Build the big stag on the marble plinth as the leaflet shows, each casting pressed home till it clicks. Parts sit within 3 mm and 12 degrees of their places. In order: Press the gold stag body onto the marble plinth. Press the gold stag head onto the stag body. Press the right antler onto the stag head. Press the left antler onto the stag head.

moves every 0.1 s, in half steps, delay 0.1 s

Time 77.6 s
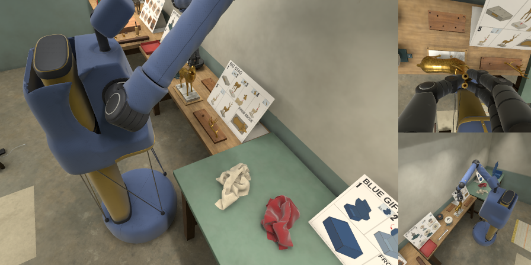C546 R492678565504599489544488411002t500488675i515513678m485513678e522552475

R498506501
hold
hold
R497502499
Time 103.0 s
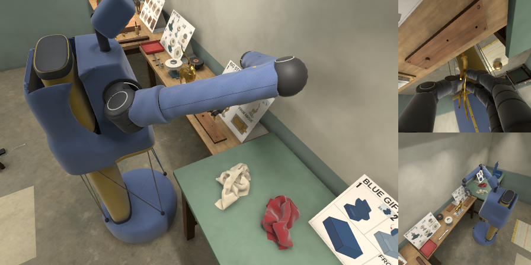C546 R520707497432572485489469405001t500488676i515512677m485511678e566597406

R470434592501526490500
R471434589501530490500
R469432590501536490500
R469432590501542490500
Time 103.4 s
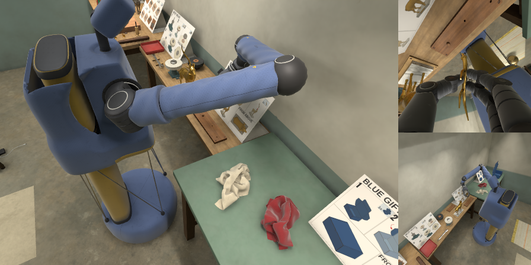C546 R515694516436577497469470410001t500488676i515512677m485511678e566597408

R469434590504546491500e506520483
R469434590506552494500e505522481
R469432590507556496500
R468434588509562499500t500529484i500476488
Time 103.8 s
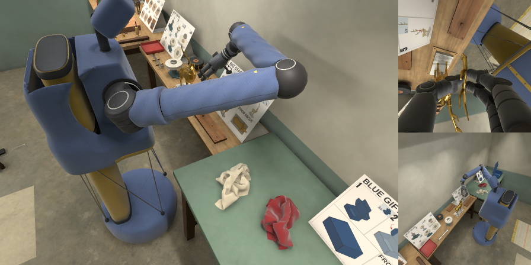C546 R509680536444581519438475425001t500488676i515512677m485511678e567600407

R468434588512566505500
R468436588515568510500e509530488
R468436588518566515500e508528498
R469440585520562518500e509528504
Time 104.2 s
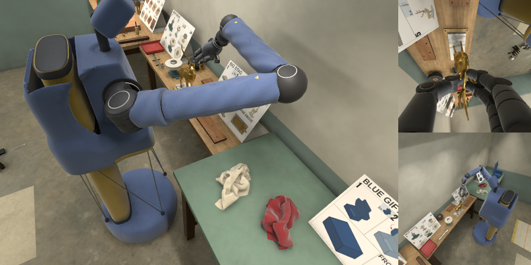C546 R503666555457576548412476459001t500487676i515512677m485511678e568604407

R473450576519554521500e509530511
R479476552515538517500
R487502529509520508500
R495508512506508503500
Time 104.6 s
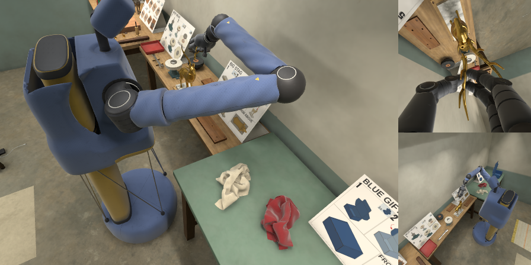C546 R498659569468566568406467487001t500487676i515512677m485511678e570608410

hold
hold
R496498500
hold
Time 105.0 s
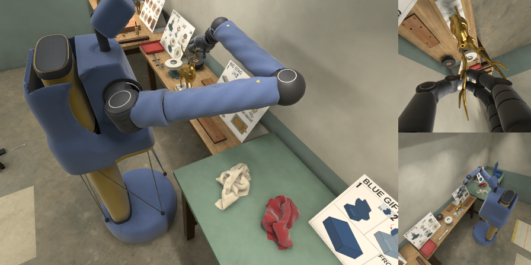C546 R498659569468564570406467488001t500487676i515512677m485511678e570610411

hold
R497500502
hold
R497500502
hold
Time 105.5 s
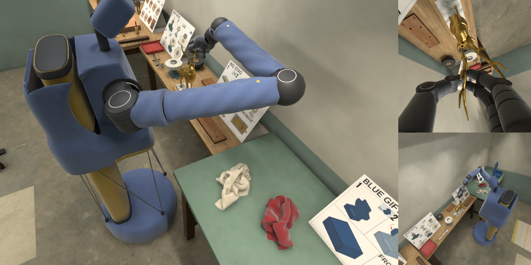C546 R498660570468564570406467488001t500487676i515512677m485511678e570610411

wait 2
R496500500
R495504499500498500500
R491512496501496502500
R491516496
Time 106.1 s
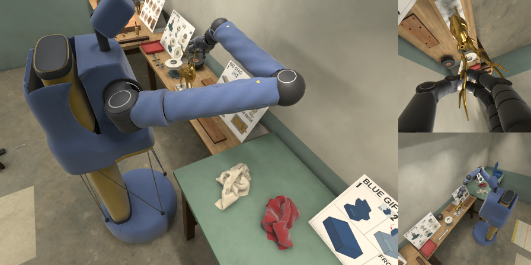C546 R498661569468564570407467487001t500487676i515512677m485511678e570611411

R494516497503498501500
R495514499
R496512500
R497510502
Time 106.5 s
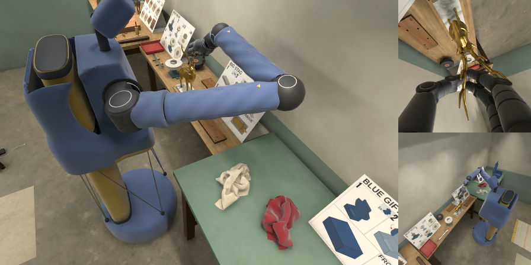C546 R497664568466563570407466485001t500487676i515512677m485511678e571615410

R497508502
R498506501
hold
hold
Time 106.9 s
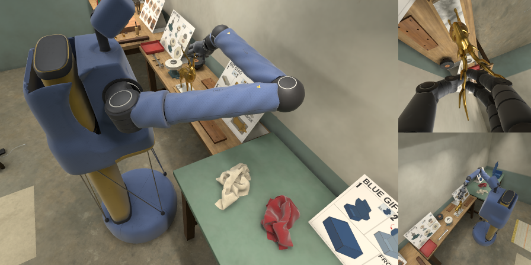C546 R497666568466563570407466485001t500487676i515512677m485511678e572617410

hold
R497504502
R496510500
R496512500
R497510499
